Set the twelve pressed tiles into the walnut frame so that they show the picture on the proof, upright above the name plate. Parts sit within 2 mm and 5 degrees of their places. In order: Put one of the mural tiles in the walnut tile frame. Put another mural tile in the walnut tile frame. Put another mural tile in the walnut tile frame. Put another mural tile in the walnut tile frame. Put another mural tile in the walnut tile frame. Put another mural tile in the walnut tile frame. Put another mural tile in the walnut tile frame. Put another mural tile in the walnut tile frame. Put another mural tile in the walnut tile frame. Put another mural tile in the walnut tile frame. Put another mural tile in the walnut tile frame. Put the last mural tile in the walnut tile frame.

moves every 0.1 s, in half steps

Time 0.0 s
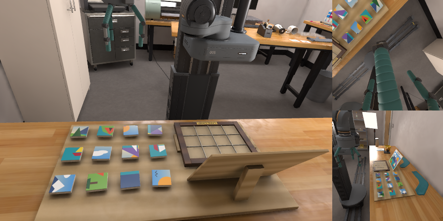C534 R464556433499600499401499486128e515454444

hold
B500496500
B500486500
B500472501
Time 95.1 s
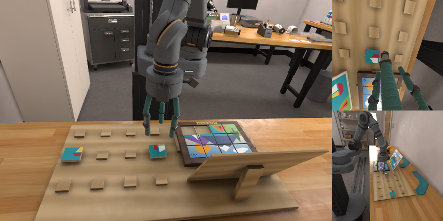C534 R502602374500600500418500557072e517484410

R391500464499544502500
R391500464499544502500
R390500466499544502500
R389500463499544502500
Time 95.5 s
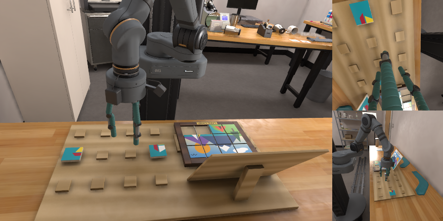C534 R481601367501600501438500579072e502488402

R389500463499544502500
R391502464499544502500
R398506468497540501500
R410510471497534501500
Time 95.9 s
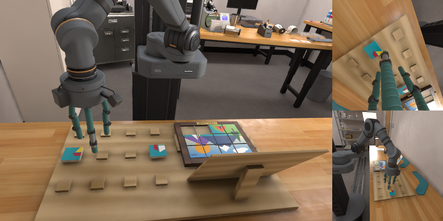C534 R455602358501600501471500596072e485495395

R431514477497526501500
R452516484497520501500
R474512490499512502500
R488506497
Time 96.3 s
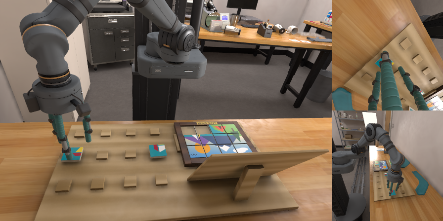C534 R443605354501600500486500599072e476500392

R496504498499500502500
hold
hold
hold
hold
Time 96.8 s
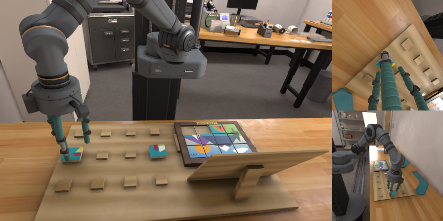C534 R442605354500600500487500599072e476500391

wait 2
R501508498500502500500
R501516498
R501518498
R501514498
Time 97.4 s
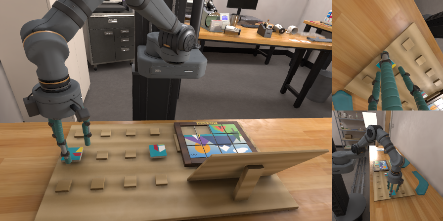C534 R443608354500600500487500599072e476502391

R500510500
R500506500
hold
hold
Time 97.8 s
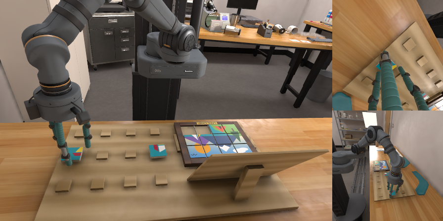C534 R443610354500600500487500599072e475503390

hold
R500500500498500499476
hold
hold
hold
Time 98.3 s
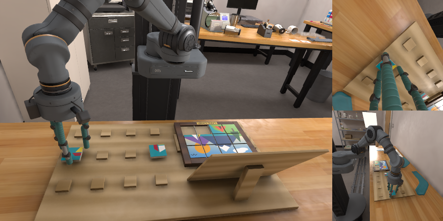C534 R443610354500600499487501599060e475502391

hold
hold
R500494500
R502484501
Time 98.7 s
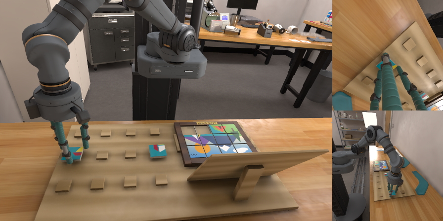C534 R443609354500600499487501599059e475502391

R507476503502494501500
R519474507502484501500
R535474510500468500500
R553478518500454500500
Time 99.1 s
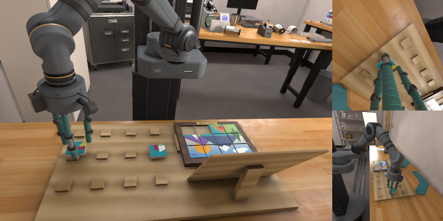C534 R447604355500600499475501597059e480498393

R567484523502442501500
R577490525503434499500e558474523
R582494528503430499500
R584496528501426498500
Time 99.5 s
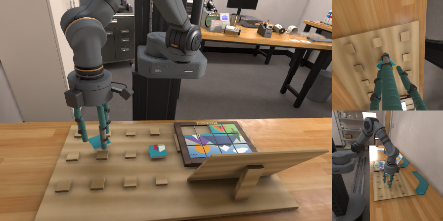C534 R460601360500600499438500578059e492491398

R582498528501426498500
R580500527503428499500
R582502528503428499500
R582500528501428498500
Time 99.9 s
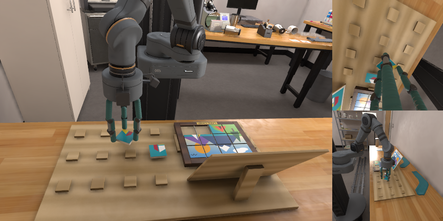C534 R481601367499600500404500527059e503486403

R582500528501428498500
R582500528501428498500
R582500528501426498500
R582500528503426499500
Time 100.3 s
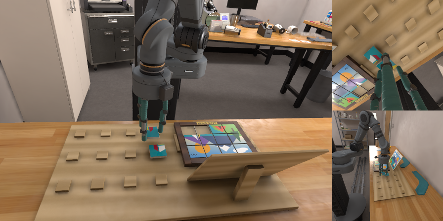C534 R499601373500600499404500472059e514482409

R580500527503428499500
R580500527501428498500
R582500528501428498500
R582498528501428498500
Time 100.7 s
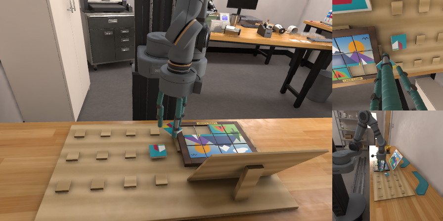C534 R517601379500600500433500426059e524480414

R580500527501428498500
R580500527499428497500
R578504526498432499500e545500526
R570510524498438499500e542504518
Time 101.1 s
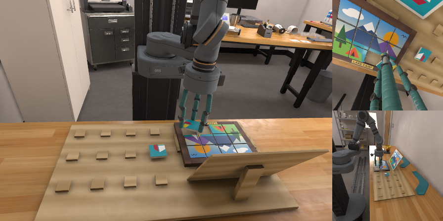C534 R534602385500600499481499402059e534479419

R559516521500448500500e534506507
R542516513500462500500e526508501
R527514508501476498500e517508501
R514508504499486497500
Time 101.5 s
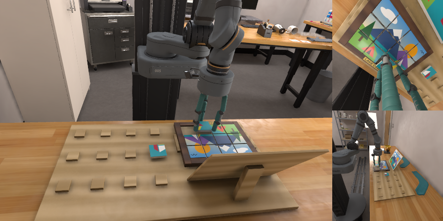C534 R544605388500600499512499401059e540481420

R505506503
hold
hold
hold
hold
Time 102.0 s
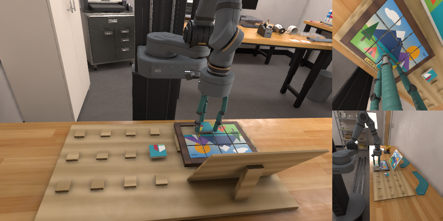C534 R545606389501600499514499401059e541481420

hold
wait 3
R498504499500498500500
R498508499
R498510499502498501500
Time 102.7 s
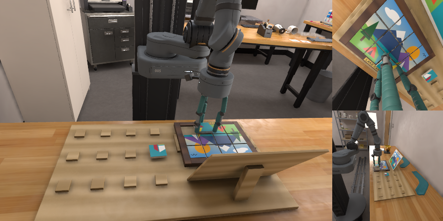C534 R545607388501600499515499401059e541482419

R500508500
R500506500
R500504500
hold
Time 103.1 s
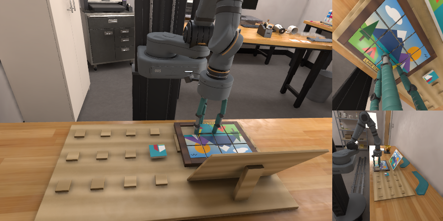C534 R545608388500600499516499401059e541483417

hold
hold
R500500500500500500513
hold
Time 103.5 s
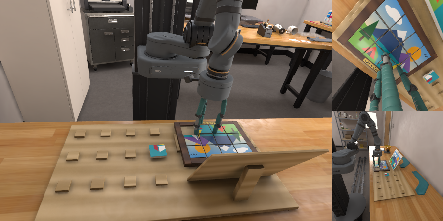C534 R545608388500600499516499401064e541483417

hold
hold
R500494500
R498484499
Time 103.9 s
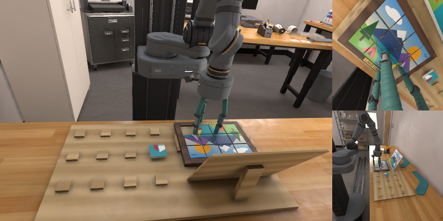C534 R545607388500600499515499401072e541482418

R492476494
R482474487
R465478475
R447484462502498501500
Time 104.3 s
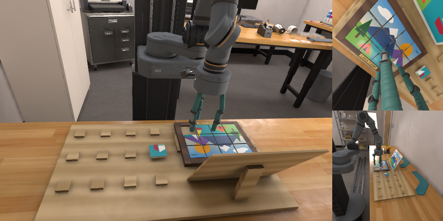C534 R539602384500600499516499401072e538480420

R433490451
R423498444
R418500439500498500500
R416500438
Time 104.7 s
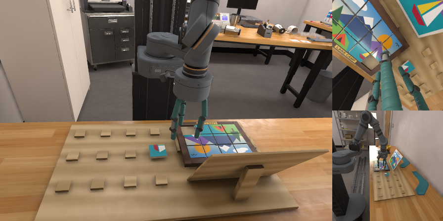C534 R522601372500600500517500402072e528482411

R423504444500498500500
R429510449
R441512457
R455514468497500501500
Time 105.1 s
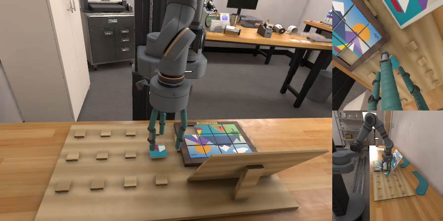C534 R508603361500600501518501402072e517485401

R473514478
R487510490
R495506496
hold
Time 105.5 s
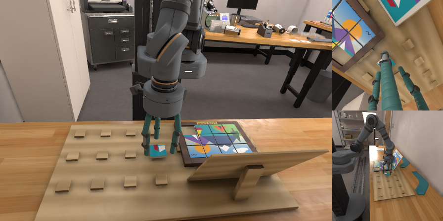C534 R505605359500600500518500402072e514487397

hold
hold
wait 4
R500508500
R499516502
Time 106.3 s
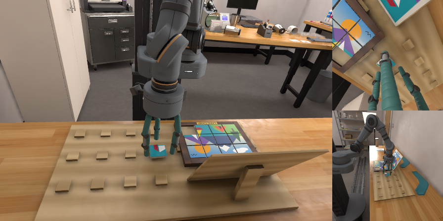C534 R505606359500600500518500402072e514487397

R499518502
R498514499
R500510500
R500506500
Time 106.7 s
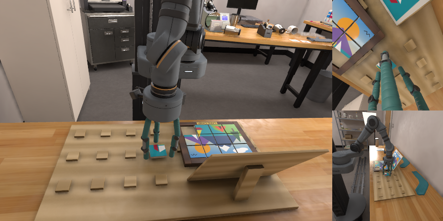C534 R505609359500600500518500402072e514489395

hold
hold
hold
R500500500500500500476
hold
